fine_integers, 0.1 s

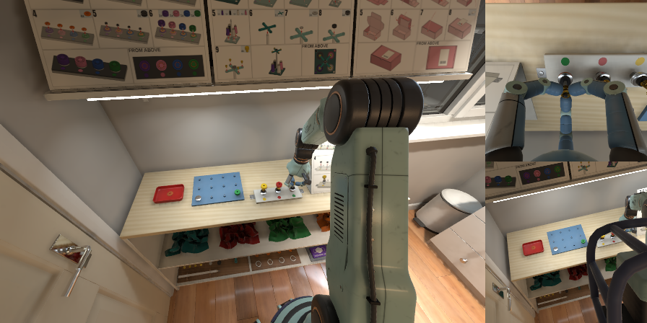R 417 -254 62, 0 0 -100, 73 68 0, 10, tips 0 -14 132, 11 6 132, -11 6 132. Base. Head -25 42. Camera 48 175 666, 67 -31 -67, -42 -91 0
41723,-25376,6241,12517,28764,20,975,0,-1385,13156,1112,626,13154,-1054,578,13181,0,0,0,-4349,7320

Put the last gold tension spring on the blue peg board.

41754,-25335,8295,12517,28770,22,0,0,-1158,13056,797,473,12945,-715,426,12948,-3,-7,-1,-4345,7320
